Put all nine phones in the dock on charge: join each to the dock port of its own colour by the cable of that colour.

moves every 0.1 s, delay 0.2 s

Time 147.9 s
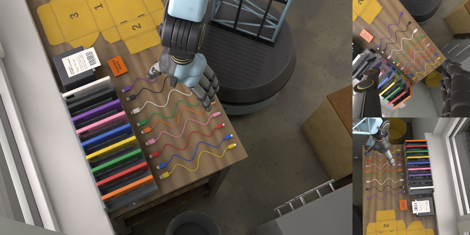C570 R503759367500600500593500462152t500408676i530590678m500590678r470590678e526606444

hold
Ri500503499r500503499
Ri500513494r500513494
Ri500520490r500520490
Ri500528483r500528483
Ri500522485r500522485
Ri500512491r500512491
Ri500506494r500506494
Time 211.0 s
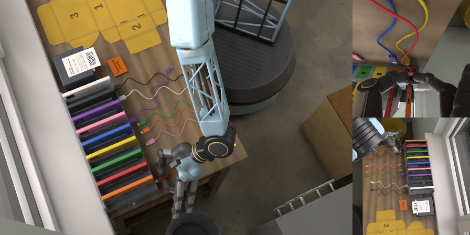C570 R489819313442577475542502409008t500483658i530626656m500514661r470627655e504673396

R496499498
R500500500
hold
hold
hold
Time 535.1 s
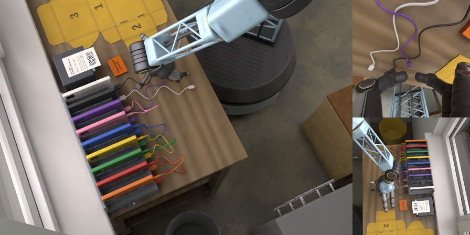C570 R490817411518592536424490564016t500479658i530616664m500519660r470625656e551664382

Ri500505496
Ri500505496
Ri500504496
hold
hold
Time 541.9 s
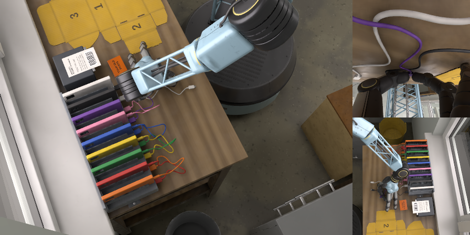C570 R487826413528577557418488556005t500484657i530620661m500512660r470604672e545687376

R501482498500508499500i500492506r500495502
R500477497500519498500t500513492i500492505m500478485r500495502
R498477496500529497500t500511494i500492505m500482489e468488511
R497478495500536496500t500512493i500492505m500480487
R497479494501539495500t500513492i500492505m500477485
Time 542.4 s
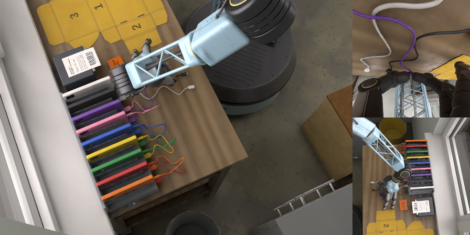C570 R488818412538577552429488569005t500484657i530609669m500512660r470595676e543682377

R496481494503541494500t500514491i500492505m500476484
R496483494504541493500t500515491i500494503
R497484494505540492500i500497501m500475483
R496485494505540490500
R496487494506540489500i500498501e463499520
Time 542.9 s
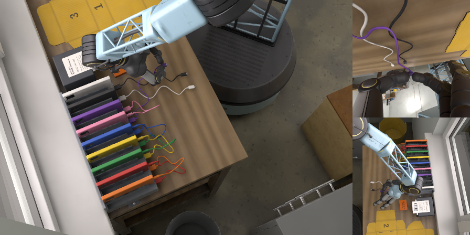C570 R487808408568571517488487598004t500484658i530598675m500512661r470594676e522677385

R496488493506539488500e466501519
R497489492506538486500e468502519
R496491492506538485500e469502520
R494493492507538483500
R494494490506537482500
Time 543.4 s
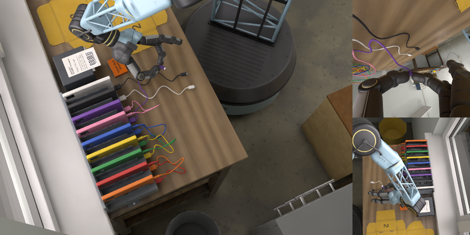C570 R486802403578556473548472583004t500484658i530596676m500511661r470594676e505676395

R494497489505536481500
R494499489505535479500
R494501489504535478500
R494503488503534477500e477508518
R494505488502533476500e478510517
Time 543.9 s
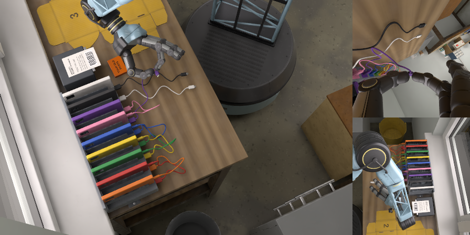C570 R482799397563537432573443538004t500484658i530596676m500511661r470594676e491678405

R493506488501532474500e478511518
R492506488500532474500
R491506488498531473500
R491505486496531473500
R489505486495529473500
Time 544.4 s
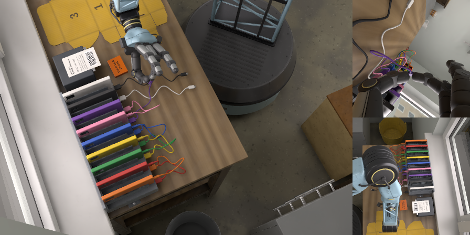C570 R478801390528519406551414498004t500484658i530596676m500511661r470594676e480682414

R488504486494526474500
R487504486493523477500e478509526
R487504486493520480500e474508535
R485503485495514485500e480505529
R482502485497507492500
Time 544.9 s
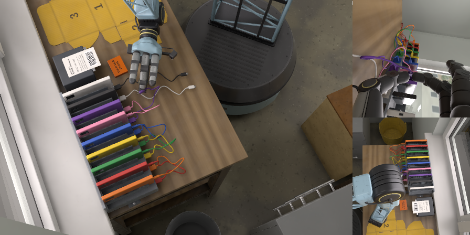C570 R471803383488505401506400494004t500484658i530596676m500511661r470594676e469687426

R483502485
R486502489t500515491i500499500m500477484
R490501494t500511494i500498501m500482489r500498501
R494500496t500508496i500497501m500487493r500497501
Rr500499501
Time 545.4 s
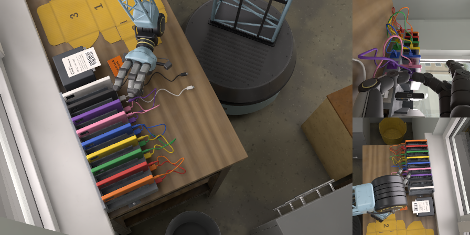C570 R463805376480503402495400498004t500484658i530595676m500511661r470594676e464688433

Ri500499500
Ri500501499r500502499
hold
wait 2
R500500502501503500500t500510495i500501500m500484491
R500500504501504500500t500510494m500484490
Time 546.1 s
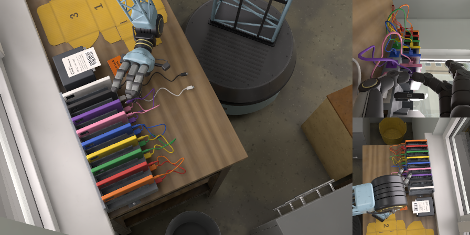C570 R462805375480503402495400498004t500484658i530594676m500511661r470594676e464688433

R500500503500503501500
R498500500
R498500499500501500500
hold
hold
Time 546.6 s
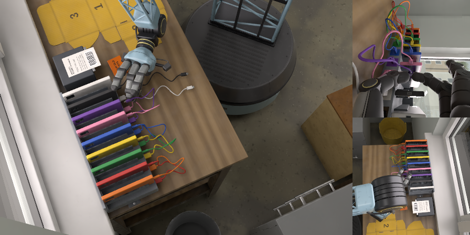C570 R461805376476503403496400498004t500484659i530595676m500511661r470594676e464688433

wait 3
R500500499
R499500498
R498500498
R498500498
R498500498
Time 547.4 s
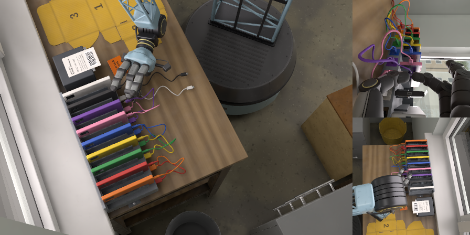C570 R461805376475504403496400497004t500484659i530595676m500511661r470594676e464688433

R498500498
R497500498
R497500498
R498500498
R498500498
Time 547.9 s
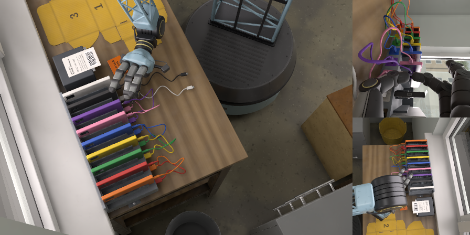C570 R460805375475504403496400497004t500484659i530595676m500511661r470594676e464688433

R497500498
R497500498t500511494m500482489
R496500498t500513492m500479486
R500500500t500515491m500476484
Rt500516490m500475483
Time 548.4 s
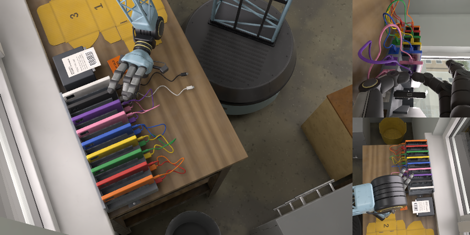C570 R459805374475504403495400497004t500484659i530595676m500511661r470594676e464688433

hold
hold
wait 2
R499499499t500518488m500472480
R498499498t500519487m500470478
R497499498t500520486m500469476
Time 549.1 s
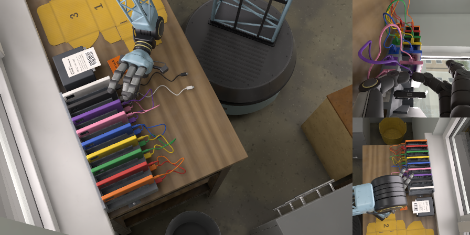C570 R459805374475504403495400497004t500484659i530595676m500511661r470594676e464688433

R496499498
hold
hold
hold
R495499497
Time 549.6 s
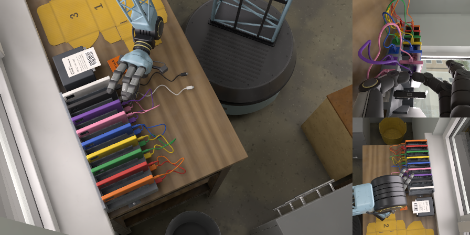C570 R458805374475504403495400497004t500484659i530595676m500511661r470594676e464687433

R494499496500500500500
R493499496
R492499496
hold
hold
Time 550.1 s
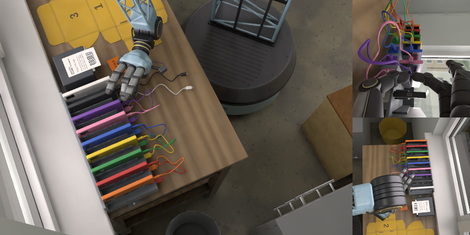C570 R458805374475505403494400497004t500484659i530595676m500511661r470594676e464687434

hold
R496499497499499501500
hold
hold
hold
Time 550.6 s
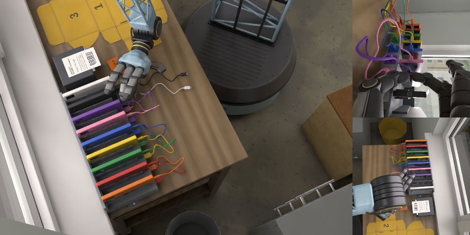C570 R457805374475505403493400496004t500484659i530595676m500511661r470594676e464686434

R495500497
R494500496
hold
hold
R497500498499499501500m500470478r500501500
R500500499499499500500t500516490i500508496m500477485r500508496
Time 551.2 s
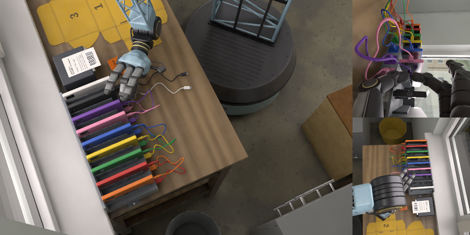C570 R457805373475505403493400496004t500484659i530595676m500511660r470594676e464686434

Rt500505495i500519490m500494494r500520489
Rt500497498i500522486m500506499r500522487
Rt500496498i500520486m500508500r500521486
Rt500495499i500512490m500509501r500513490
Ri500510491m500505501r500508493
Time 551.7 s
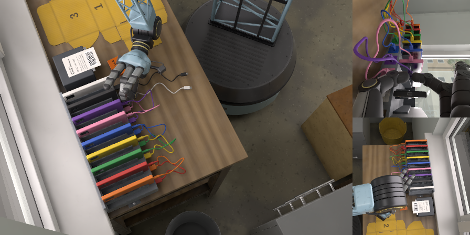C570 R457805374475505403492400496006t500483658i530614666m500512659r470614665e464686434

R500500500t500497500i500507493m500501500
R502497506i500505496
R505493513500499501500i500503497
R513486521502497503500i500505496
R522479525504493506500t500501500i500502498
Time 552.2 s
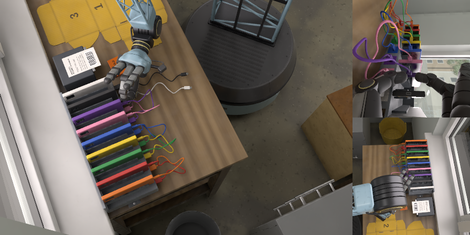C570 R458804375476505403493400497017t500478657i530622659m500518660r470624657e464686434

R527479523508485514500
R527484520512476520500
R525489516514471524500t500501500
R522491514513470525500
R520493512511470526500
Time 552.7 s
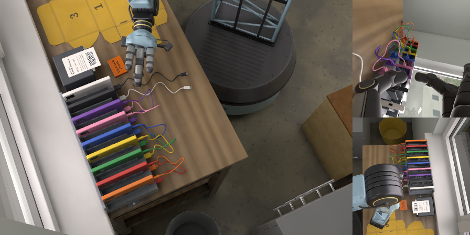C570 R469796386497516401517403484016t500479658i530624657m500518660r470625657e470674432

R519494511510469526500
R519495510508468525500
R518496510507467525500
R517498509506467524500
R517499509505466524500
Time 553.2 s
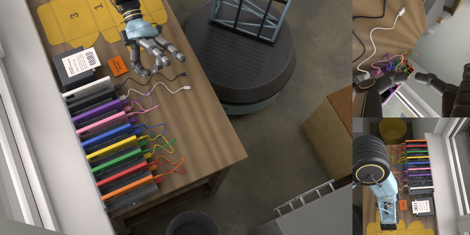C570 R480793393535540415565425492016t500479657i530624657m500518660r470625657e485660421

R518500508503465523500
R518501508502465523500
R517503508502465522500e539488478
R518505509501464521500e540490478
R517508508501463519500
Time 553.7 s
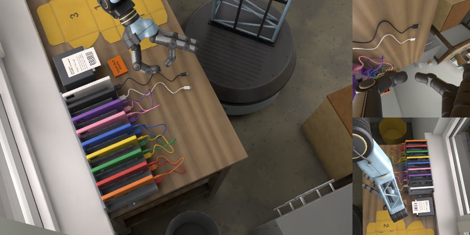C570 R490794398555563445584457534016t500479657i530624657m500518660r470625657e501650411

R517511509500463518500
R516514508500462518500
R516516508500462517500
R514518508500463515500
R513520507500466513500
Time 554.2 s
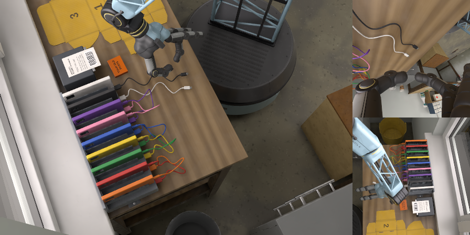C570 R498799404554582481555483582016t500479657i530624657m500518660r470625657e520646402

R511521506500470511500
R510522505500474509500e527510484
R507523504500482506500
R505524503501490504500
R502520502
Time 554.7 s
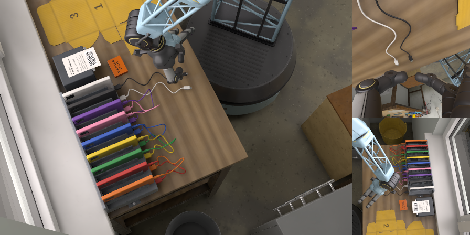C570 R504810408541591506508490599016t500479657i530624657m500518660r470625657e535648394

R502515501500499501500
R500507500
hold
R500500500
hold
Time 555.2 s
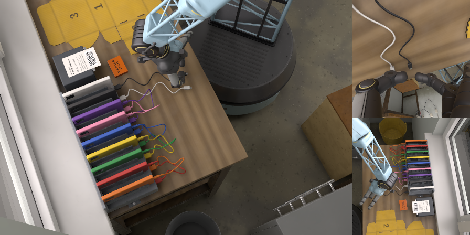C570 R504818408538592508502490599016t500479657i530624657m500518660r470625657e536654390

hold
R500502500500501497500
R500505500500503493500
R500507501499505488500
R499508500499507485500
R499510501499507483500
R499511500499507484500
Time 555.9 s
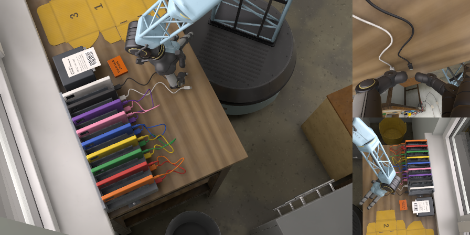C570 R505820408549587506506490599016t500479657i530624657m500518660r470625657e529658390

R500511501499505490500
R501509501
R502508500
R501508500
R499505500
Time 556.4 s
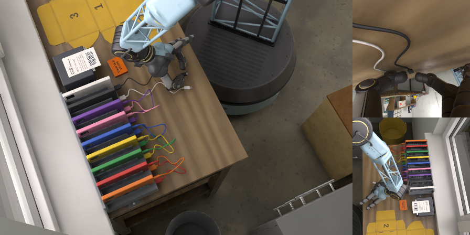C570 R505825408564577501512489599016t500479657i530624657m500518660r470625657e514669392

R499503500500500500500t500500501
hold
Rt500499502
Rt500499503
Rt500498503
Rt500499502m500498500
Rt500503501m500495500
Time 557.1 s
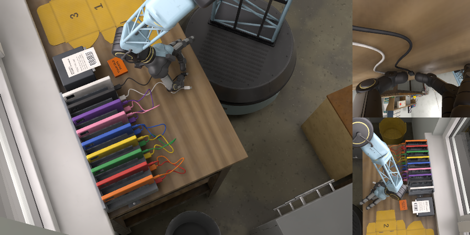C570 R505826408564577500512490599014t500481657i530625657m500518660r470625657e514671392

hold
Rt500503501m500495500
Rt500503501m500495500
Rt500501500i500499501m500496498r500499501
Rt500506497i500494505m500488492r500495504
Rt500511493i500493506m500480486r500493506
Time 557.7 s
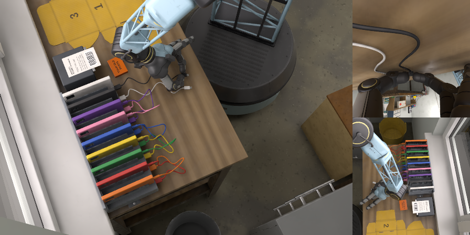C570 R505826408564577500512490599006t500484657i530625657m500513661r470625657e514671392

Rt500512493i500493506m500479486r500492506
Rt500514492i500492506m500477485r500492506
Rr500492506
Ri500492506r500492505
Ri500492506r500492505
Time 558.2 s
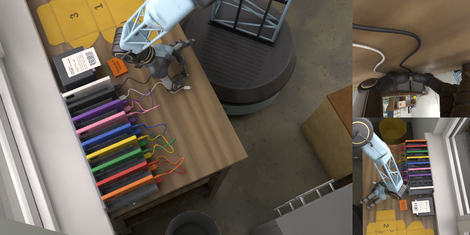C570 R505826408564577501512489599005t500484657i530622659m500512660r470615664e514671392

Rr500492505
Rr500492505
R500501501i500492506r500492504
R499494500r500492504
R498485499500503499500r500493504
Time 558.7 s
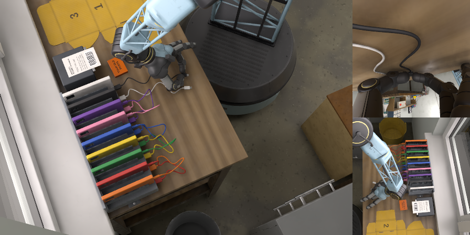C570 R505826408564577501512488599005t500484657i530620660m500512660r470603672e514671392

R494478498501511496500i500492506
R490475499503521492500t500511494i500492505m500482489r500496502
R486474498504529489500t500508495i500492505m500486492r500496501
R484475498504534487500t500510494i500492505m500484490r500498501
R485478498504535485500t500511493i500492505m500482488
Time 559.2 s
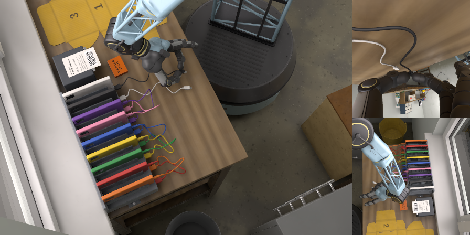C570 R502817407568573490531484594005t500484657i530609669m500512660r470594677e511666395

R485480499504535483500t500513493i500492504m500479487r500501500e466502525
R485482498504535481500t500514491i500492504m500477485r500501499
R485484497504535480500
R485486497503534480500t500515490i500496502m500476484
R485488497503533479500
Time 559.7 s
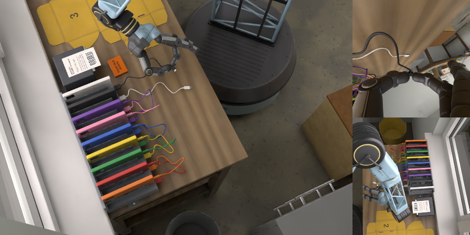C570 R495805405568555453572461558005t500484657i530597675m500512660r470593677e495665408

R484491496502533478500
R483494495501533477500
R482498495499532476500
R481500494498531475500
R481504493497530475500
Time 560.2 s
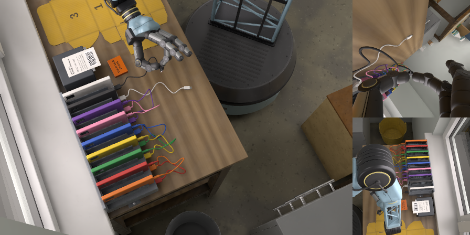C570 R486800402548535420571431512005t500484657i530594676m500512660r470594676e480667421

R481506492496530475500
R481507491495529474500e476526524
R481508490493528474500
R481507488492526476500
R480507486492524478500
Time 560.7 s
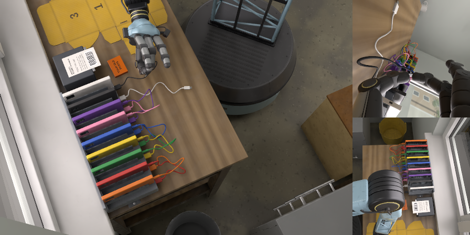C570 R475801397512515402532406489005t500484657i530594676m500512660r470594676e466678435

R479506485492520481500
R479505485493516485500
R479504485496509492500
R480503485499504497500
R485503487
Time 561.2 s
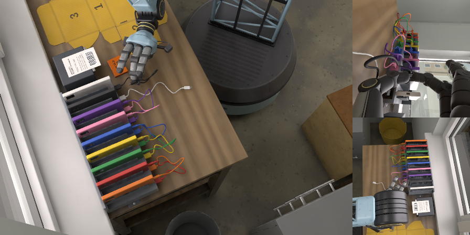C570 R463804390480503402496400497005t500484657i530594676m500512660r470594676e458688445

R490502491
R494501496t500514492m500477485
R496500498t500511494i500497501m500482489r500498501
Rt500508496m500487493r500497502
Rt500508496i500498501r500498501
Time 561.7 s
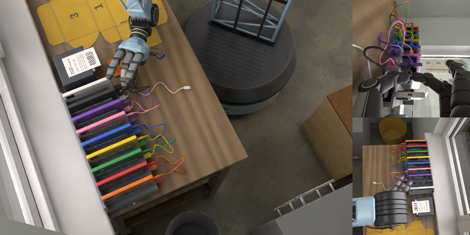C570 R457805386479503402495400498004t500484658i530594676m500512661r470594676e458688445

Ri500501500r500501500
hold
hold
R500500501t500509495i500501499m500485491
R500500502499500501500
R499500501t500510495m500484491
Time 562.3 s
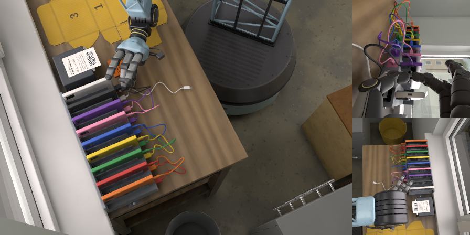C570 R457805386479504402495400497004t500484658i530594677m500512661r470594677e458688445

hold
hold
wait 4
R499500499
R498500498
R498500498
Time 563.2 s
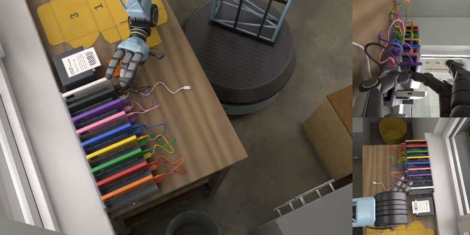C570 R456805386479503402496400498004t500484659i530594676m500512661r470594677e458689445

R498500498
R498500498
R498500498
R497500498
R497500498
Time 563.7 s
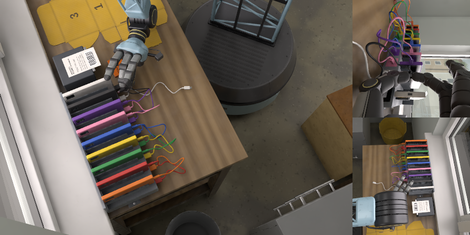C570 R455805385479503402496400498004t500484659i530594676m500512661r470594677e458689445

R498500498
R498500498t500512493m500481488
R497500497t500514491m500478485r500501499
R496500497t500516490m500475483
R500500500t500518488m500472480
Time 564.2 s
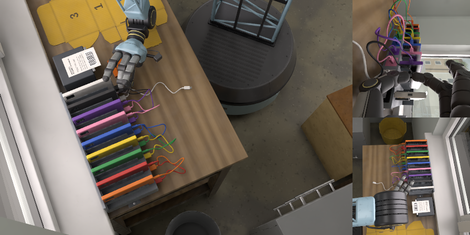C570 R454805384479503402496400498004t500484659i530594676m500512661r470594677e458688445

Rt500519487m500470478
hold
hold
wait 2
R499500499500500500500t500520486m500469476
R498500498
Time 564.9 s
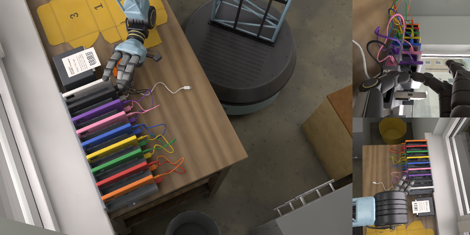C570 R454805384479503402495400498004t500484659i530594676m500512661r470595676e458688445

R497499498
R496499497
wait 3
R496499497
R494499497500499500500
R493499496
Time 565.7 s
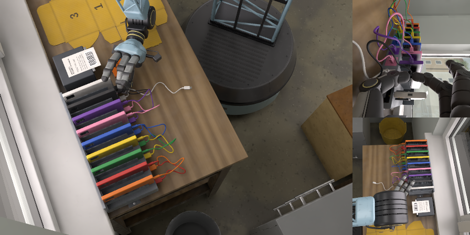C570 R454805384478503402495400498004t500484659i530594676m500512661r470595676e458688445

R492499496500500500500
hold
hold
hold
R493500496
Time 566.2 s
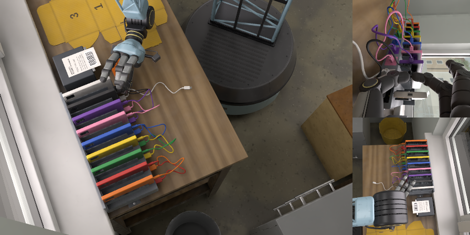C570 R453805384478504402493400497004t500484659i530594676m500512661r470595676e458687445

R492500496
hold
hold
R498499498500499501500t500519487i500503499m500472480r500503499
R501500499500499501500t500510493i500513493m500485490r500513494
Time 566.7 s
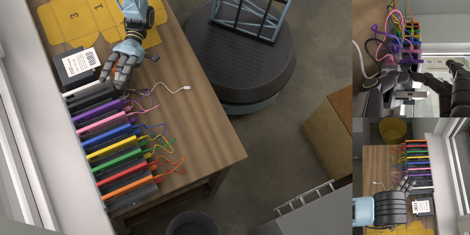C570 R452805384478505403493400497004t500484659i530594676m500511660r470595676e458687445

R502500499t500499498i500525485m500501498r500522488
Rt500495499m500507500r500517490
Rt500495499i500515490m500509500r500514490
Rt500495499i500510492
Ri500506495m500503500r500506495
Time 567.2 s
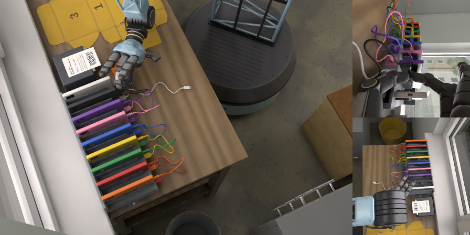C570 R453805383478505403493400496009t500482658i530617663m500514659r470615665e458687445

R500500500r500505496
R501495504m500499500r500505496
R503488510
R510478518501497502500
R520471524503493505500r500502498
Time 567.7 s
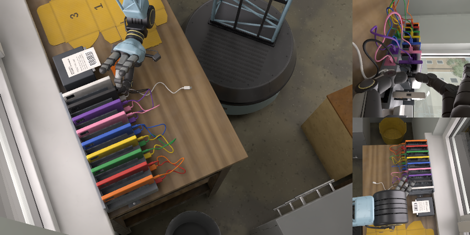C570 R453804384478505403493400496017t500478657i530624657m500519660r470623659e459686445

R528472521508485512500t500501500
R532480515512477519500r500503497
R531486508513471524500t500502500
R530490505513469525500
R527492504512468525500
